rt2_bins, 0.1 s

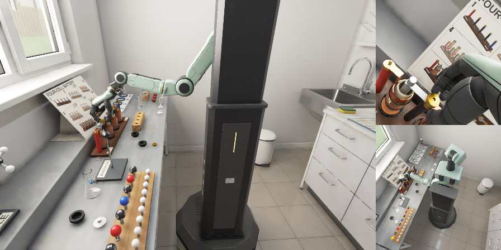R 88 691 163, 0 5 -100, -19 98 5, 29, tips 20 32 149, 30 81 150, 8 79 149, -13 49 80. Base. Camera -968 271 627, 90 -6 -44, -6 -100 1

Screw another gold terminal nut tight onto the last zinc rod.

0 126 128 128 128 128 131 191 128 128 128 128 128 128 128 128 128 128 128 128 128 128 128
